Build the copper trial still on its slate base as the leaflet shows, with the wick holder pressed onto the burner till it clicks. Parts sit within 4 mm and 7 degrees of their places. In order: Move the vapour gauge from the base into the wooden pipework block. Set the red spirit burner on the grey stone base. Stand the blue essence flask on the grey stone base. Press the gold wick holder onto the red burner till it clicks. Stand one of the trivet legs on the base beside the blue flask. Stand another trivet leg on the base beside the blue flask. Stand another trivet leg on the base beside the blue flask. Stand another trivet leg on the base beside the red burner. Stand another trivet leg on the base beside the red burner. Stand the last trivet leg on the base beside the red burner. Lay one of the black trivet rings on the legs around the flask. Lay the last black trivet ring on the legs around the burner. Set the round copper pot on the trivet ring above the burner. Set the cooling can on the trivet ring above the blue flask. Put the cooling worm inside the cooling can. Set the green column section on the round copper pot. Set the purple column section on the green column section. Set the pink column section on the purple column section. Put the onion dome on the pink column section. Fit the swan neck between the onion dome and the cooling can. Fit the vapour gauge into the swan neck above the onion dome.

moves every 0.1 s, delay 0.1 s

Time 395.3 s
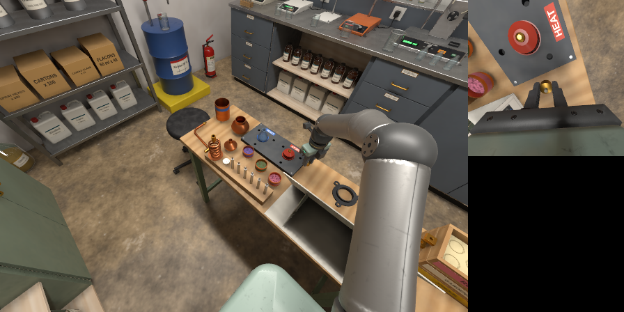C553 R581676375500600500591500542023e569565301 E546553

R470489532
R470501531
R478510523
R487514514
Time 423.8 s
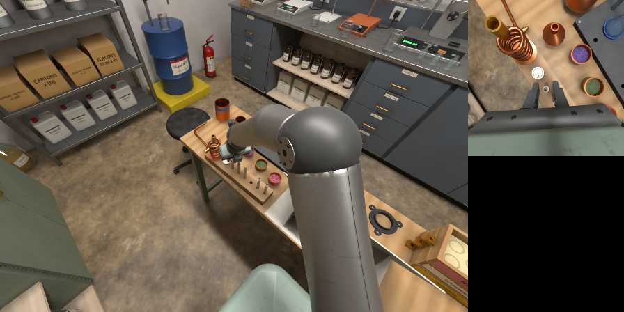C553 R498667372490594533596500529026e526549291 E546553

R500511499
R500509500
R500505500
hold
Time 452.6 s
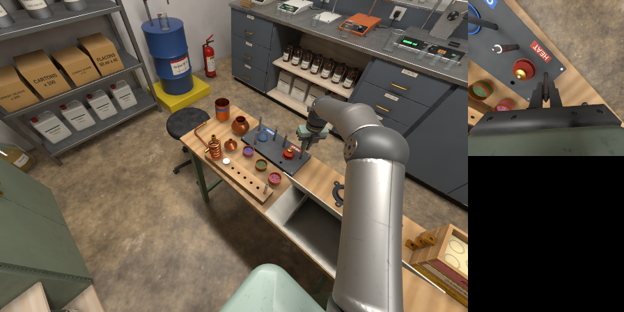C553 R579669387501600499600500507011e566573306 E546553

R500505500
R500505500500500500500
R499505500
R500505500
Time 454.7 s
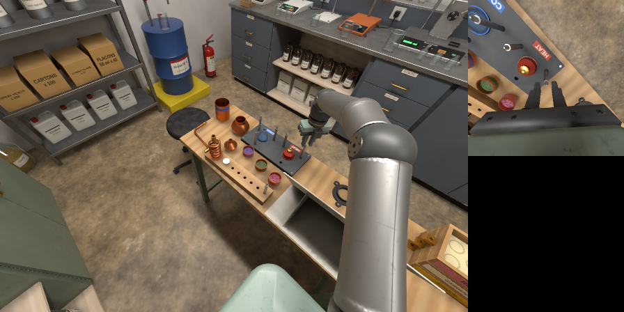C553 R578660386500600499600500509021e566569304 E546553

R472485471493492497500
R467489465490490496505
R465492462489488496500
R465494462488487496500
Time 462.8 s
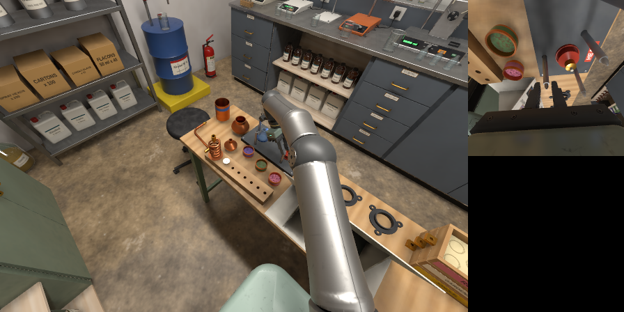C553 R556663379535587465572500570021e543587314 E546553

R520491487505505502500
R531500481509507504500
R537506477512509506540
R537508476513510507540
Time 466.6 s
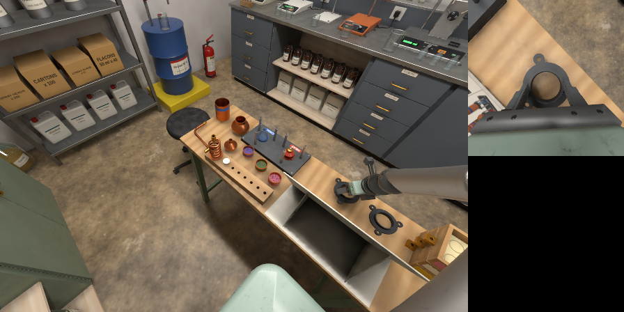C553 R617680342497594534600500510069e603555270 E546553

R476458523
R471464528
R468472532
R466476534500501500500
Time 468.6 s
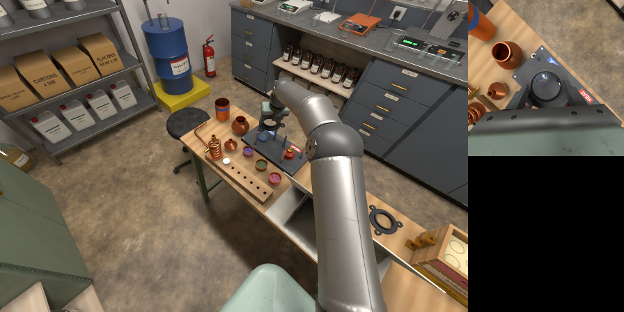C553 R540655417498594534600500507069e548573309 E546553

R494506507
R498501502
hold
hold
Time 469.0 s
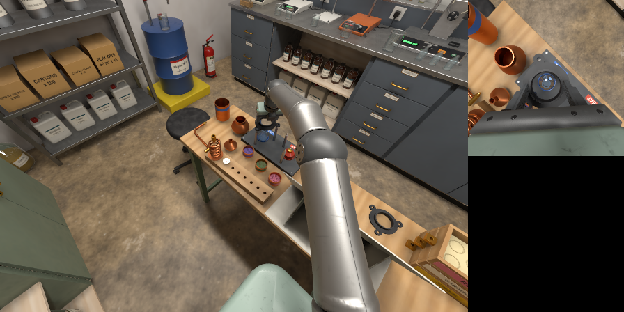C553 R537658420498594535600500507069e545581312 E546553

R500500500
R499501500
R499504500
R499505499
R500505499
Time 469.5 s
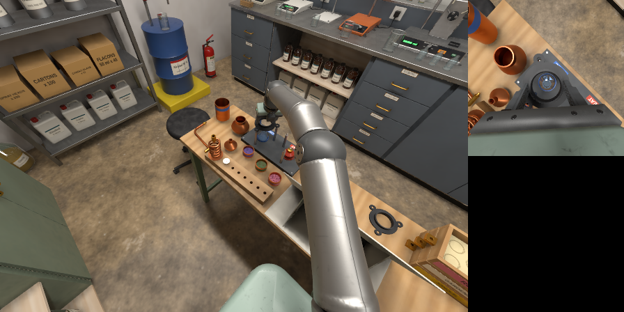C553 R537659420497594534600500507069e545581312 E546553

R500504500
R501505500
R500505500
R500504500
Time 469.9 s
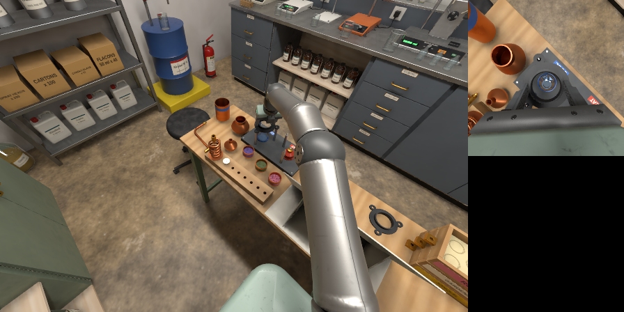C553 R537661420498594535600500507069e545582312 E546553

R500502500
hold
hold
hold
R500500500500500500510
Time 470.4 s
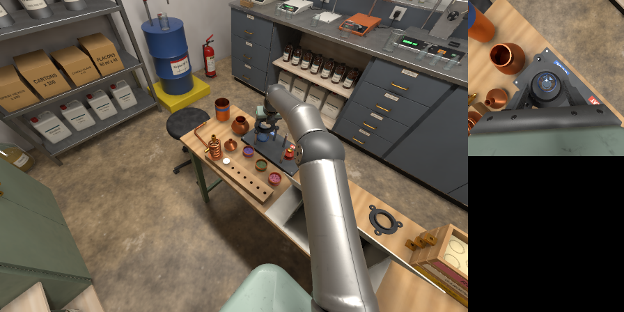C553 R537662420497594535600500507069e545583313 E546553

R500501500
hold
hold
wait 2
R501490499499501500500
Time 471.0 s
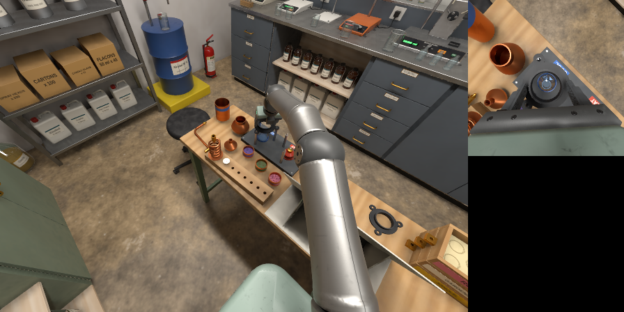C553 R537662420497594535600500507079e545583313 E546553

R505481495
R515481485499502501500
R527488475498504501500
R534494468498506501500
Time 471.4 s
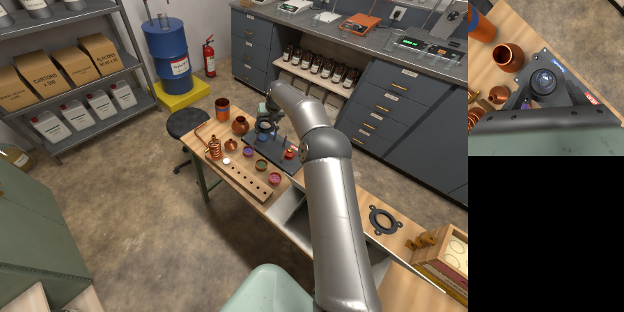C553 R540657417498594534600501505079e547576310 E546553

R536498464497506501505
R538502463496507501500
R539504464496507501500
R538505464497508501500
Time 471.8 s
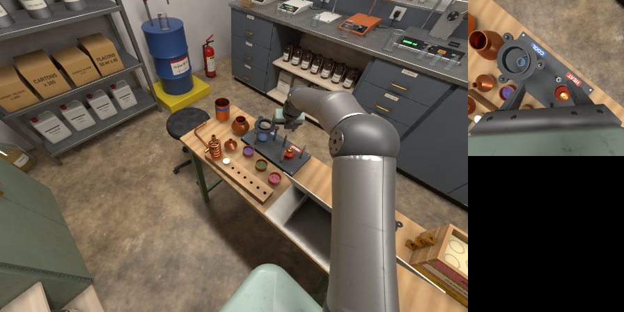C553 R555655402499595530600502495084e555561302 E546553

R538506463496508501500
R538507463496508501500
R538508464496509501500
R537508463496509501500
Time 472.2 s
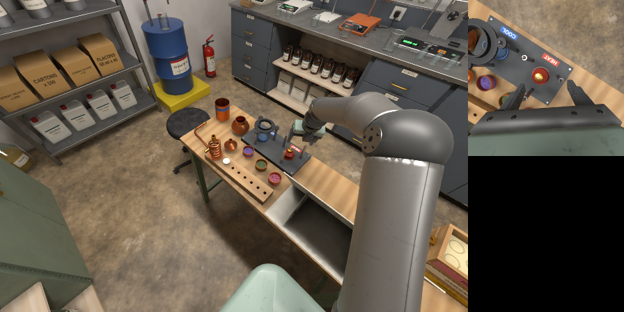C553 R572658385501597525599503483084e562553294 E546553

R537508464496509501500
R538509464495509502500
R537509464495509502500
R537510463496509501500
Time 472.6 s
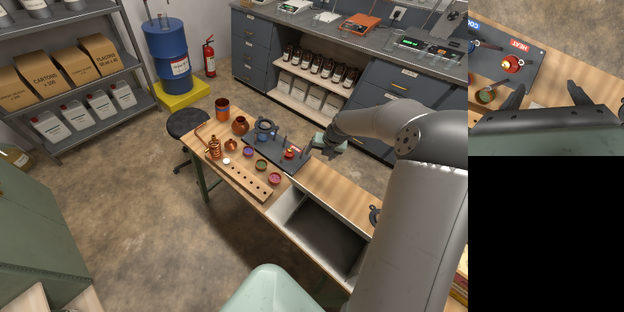C553 R591662367502598518594504468084e571548287 E546553

R537510463496509501500
R537511464496509501500
R537511465496509501500
R537511465496509501500
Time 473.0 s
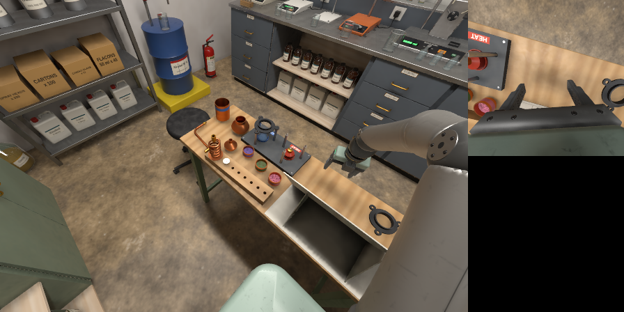C553 R605666353502599513590504456084e577548284 E546553

R537512464496509501500
R536513464496508501500
R536513464496507501500
R536514464497507501500
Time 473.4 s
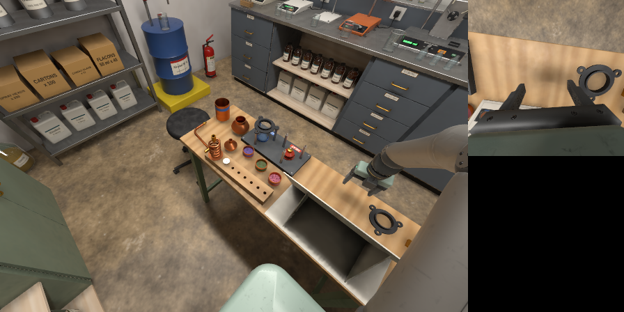C553 R621672337502600507583502444084e585549280 E546553

R536515465497507501500
R535515466497507501500
R533516468497506501500
R525516475498504501500
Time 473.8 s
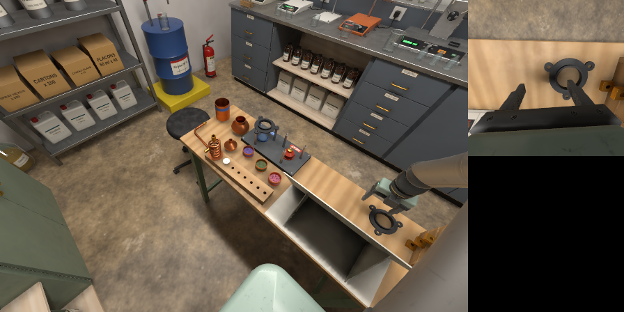C553 R637678321500600502577501436084e595552276 E546553

R516514484499502500500
R508508493
hold
hold
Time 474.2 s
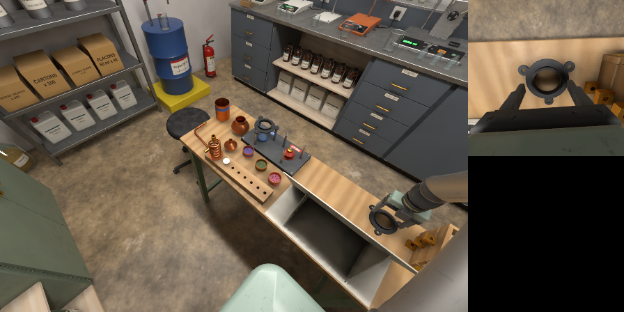C553 R645684314500600500574500433084e601556274 E546553

R499500500500501500500
hold
R500500500500500500500
R500501500
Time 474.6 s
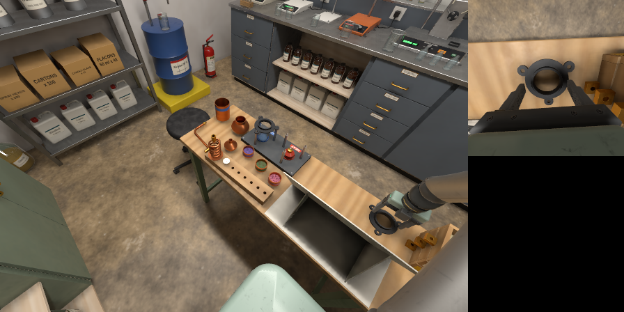C553 R645684313500600500573500432084e601556275 E546553

R501506500
R501511499
R501511499
R501509500
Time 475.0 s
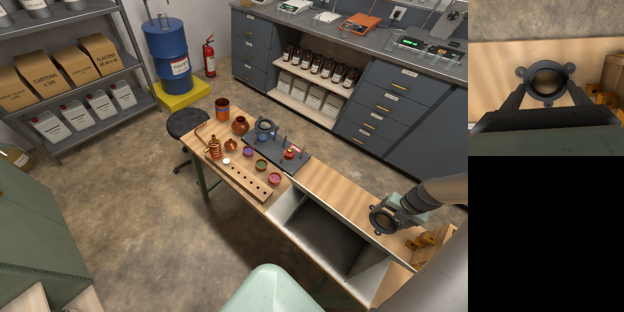C553 R645687313500600500574500432084e602558275 E546553

hold
hold
R500500500500500499475
hold
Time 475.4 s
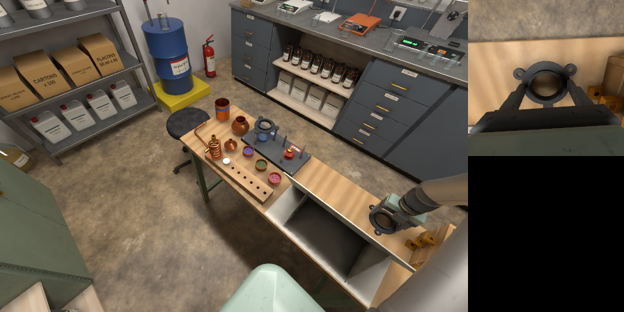C553 R646689313500600500574500432081e603560276 E546553

R500500500500500500500
hold
hold
hold
R496491504
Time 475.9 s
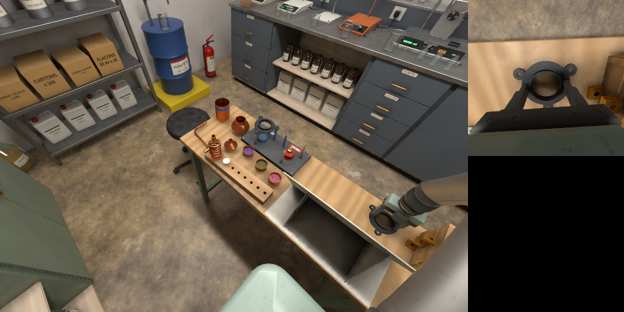C553 R646689313500600500574500432070e603560276 E546553

R491482509
R481477518
R473476525
R468477530500501500500
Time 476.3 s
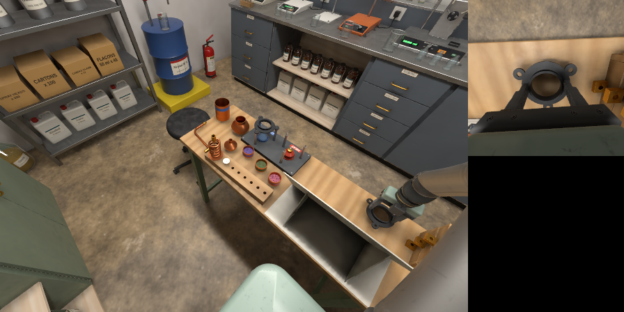C553 R640681319500600500574500432070e598556277 E546553

R466478532
R466481533
R466481533
R466482533500501500500
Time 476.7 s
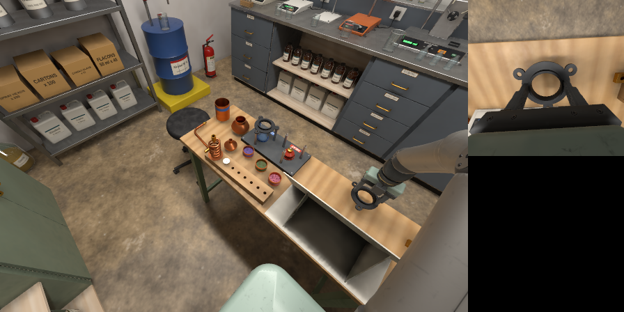C553 R625672333500600500573500432070e587551281 E546553

R465482534
R465484533
R465484533
R465485534500501500500
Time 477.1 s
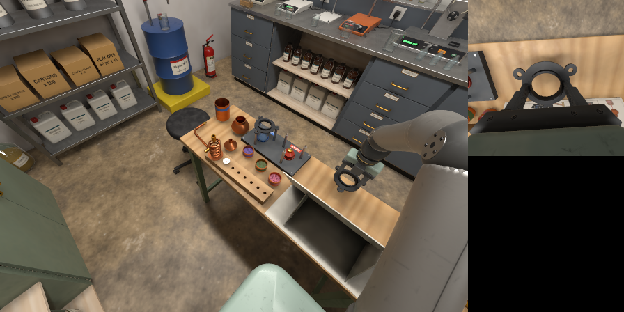C553 R610665348501600500572500431070e576549286 E546553

R464485534
R464487534
R464487534
R464488534
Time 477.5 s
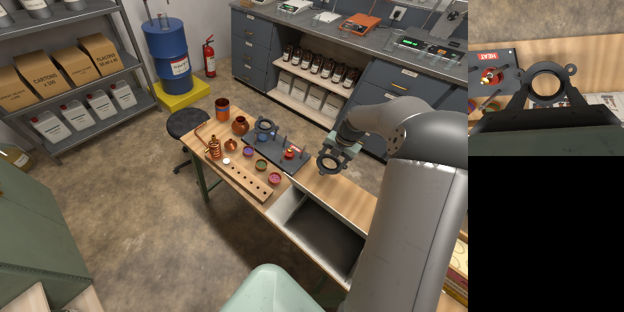C553 R594659363501600500572499430070e568551291 E546553

R464489535500501500500
R464490535
R464493535
R464497534
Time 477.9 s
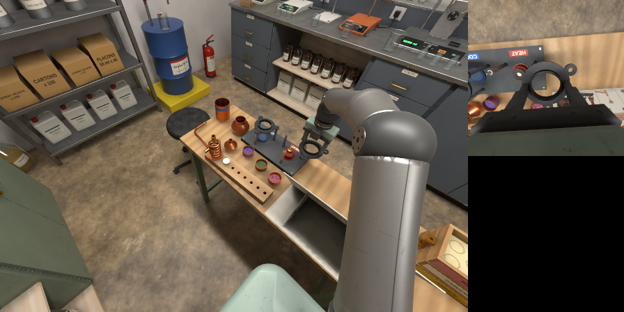C553 R578654379501600499571499429070e560557298 E546553

R467502532
R476509522
R487514512
R495509505501501501500
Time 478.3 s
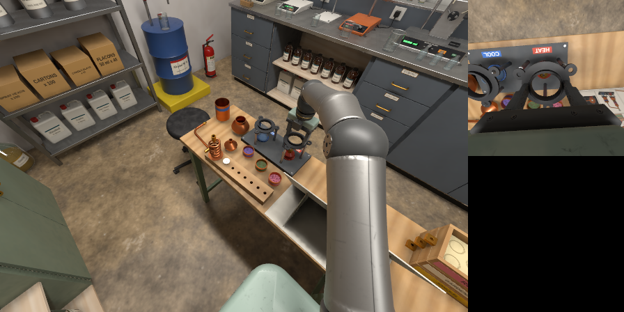C553 R565657390501600499571499430070e554567305 E546553

hold
R501499499500500500500
hold
hold
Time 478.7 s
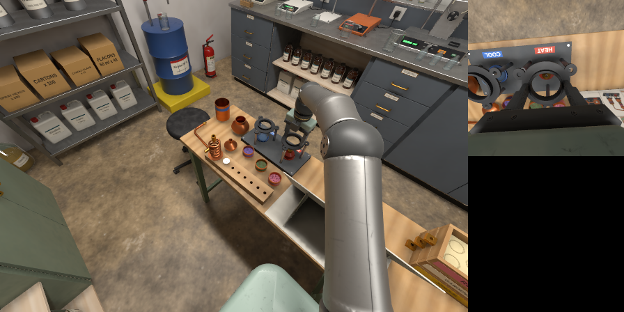C553 R565658391500600500571500429070e553569307 E546553

hold
R501500500
R501502500
R501504500
R501505500
R500505500
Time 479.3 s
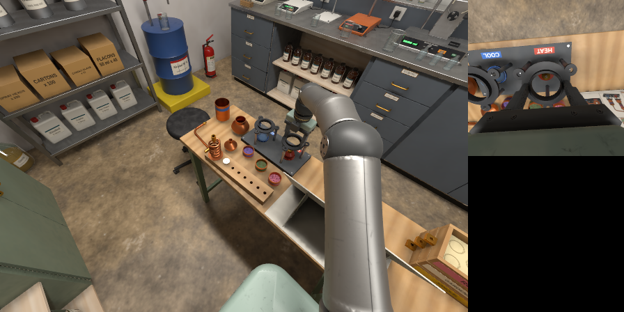C553 R565660391500600500571500429070e553570307 E546553

R500504500
R500504500
R500504500
R500503500
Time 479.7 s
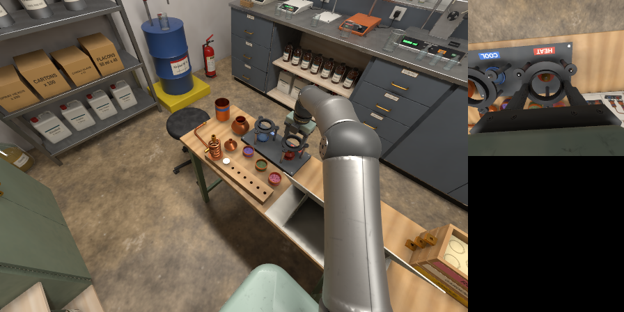C553 R565662391500600500571500429070e554571307 E546553

R500501500
R500500500
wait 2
R500501500500501499510
R500501500500501499509
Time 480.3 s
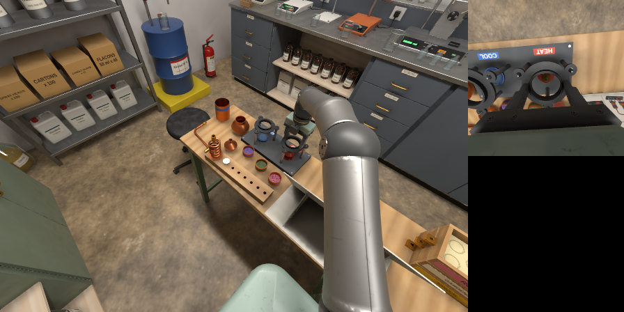C553 R565663391500600500571500429070e554571308 E546553

R500501500500500500500
hold
hold
hold
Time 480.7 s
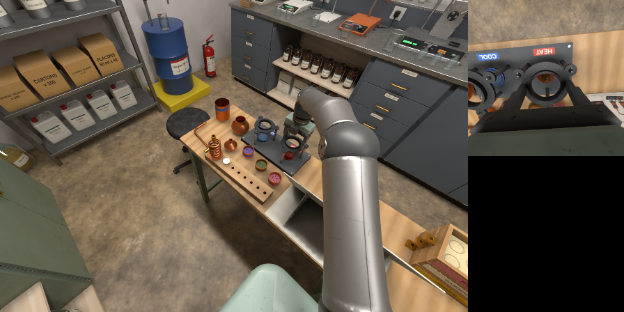C553 R565663391501600500570499429079e553571308 E546553

R498488501501499500500
R495476505503497499500
R483473514507494497500
R471479525510492495491
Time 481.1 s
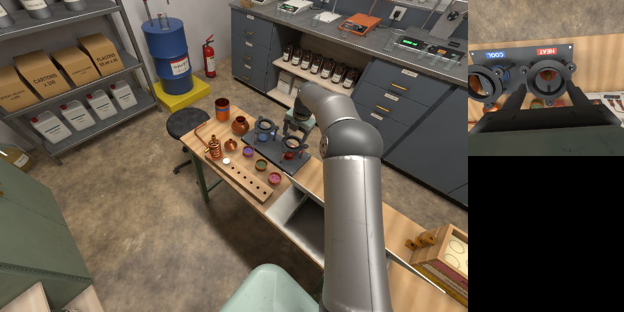C553 R562655394503600505573502432079e551567306 E546553

R464486531511490494500
R463492532512488494500
R464497531513488494500
R465500529513488494500
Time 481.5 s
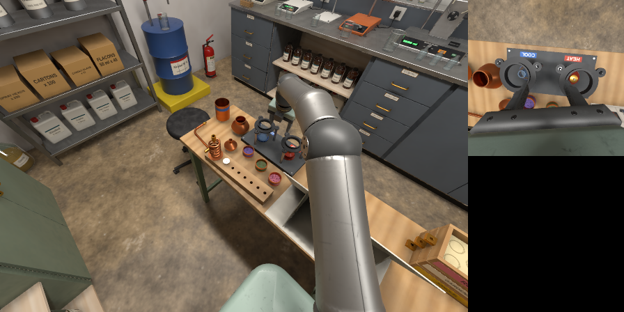C553 R548651406508597522583505444070e543568306 E546553

R467502529513488494500
R468502529514488494500
R467504528514488494500
R467506528513489494500
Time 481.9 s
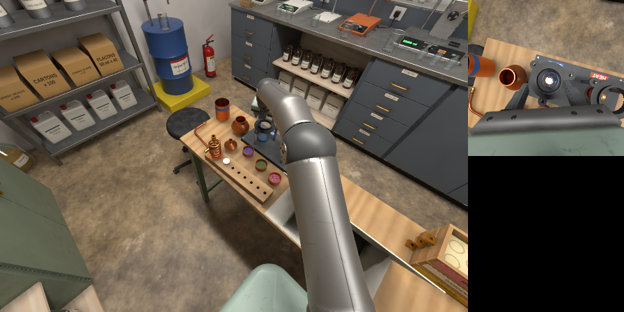C553 R533652419511590542592507462070e534572308 E546553

R466509529513489494500
R465512529513488494500
R464517529513488494500
R467522528512490495500
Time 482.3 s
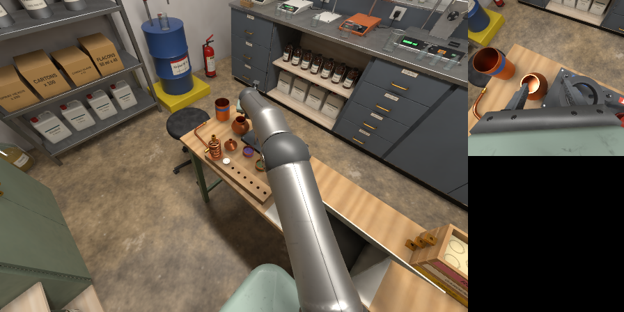C553 R516657433510577563598503482070e524585311 E546553

R476523520509492496500
R487521511506495498500
R495512504503498499500
hold
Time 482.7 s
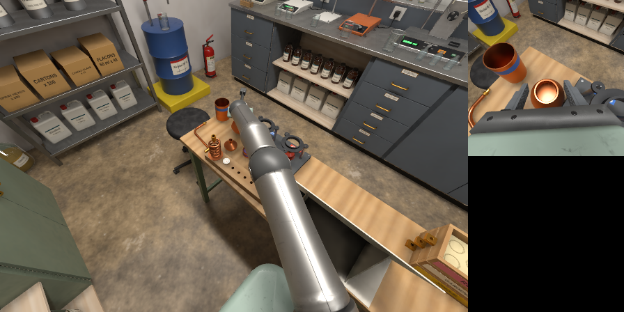C553 R509665439507571570599500490070e520596313 E546553

R501500500
hold
R500502500
R500508500
R500515499500499500500
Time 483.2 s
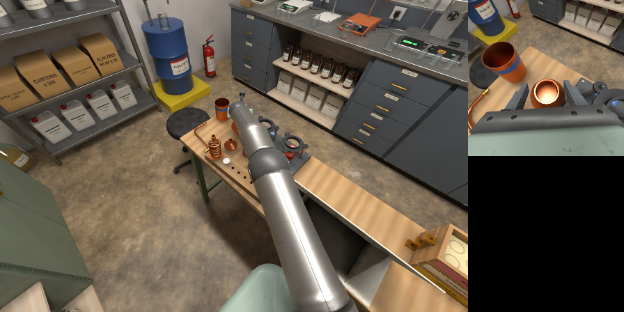C553 R509666439507571570599500490070e520597313 E546553

R500516499
R501512500
R500507500
hold
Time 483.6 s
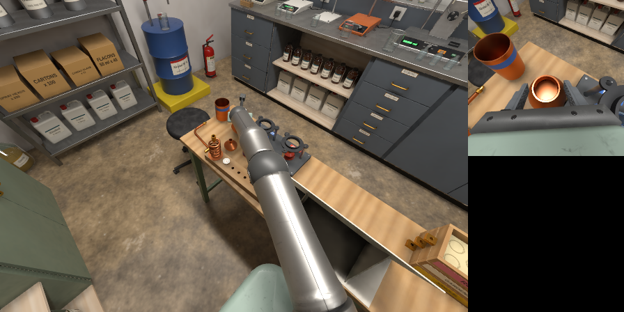C553 R509672439507571570600500491070e520601314 E546553

hold
R500500500500500500475
hold
hold
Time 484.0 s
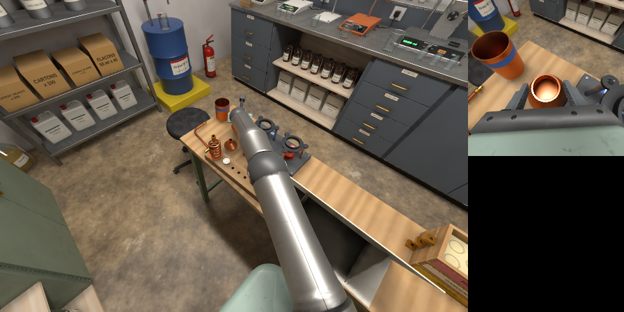C553 R509673439507571570600500491056e520601314 E546553

hold
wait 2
R501487500
R501473499
R503457498
